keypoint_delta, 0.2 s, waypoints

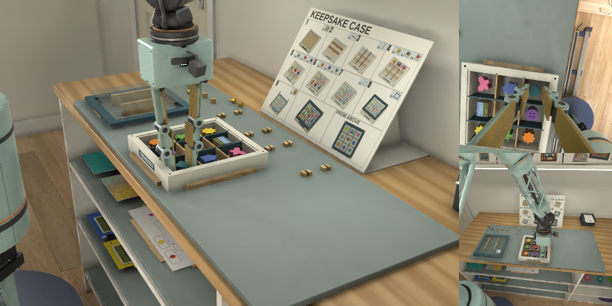R -101 489 1025, 0 100 0, -88 0 -48, 34. Base. Camera 546, 0 43 91, 100 0 0

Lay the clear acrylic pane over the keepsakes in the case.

R500496500509500505491500495 B500500500
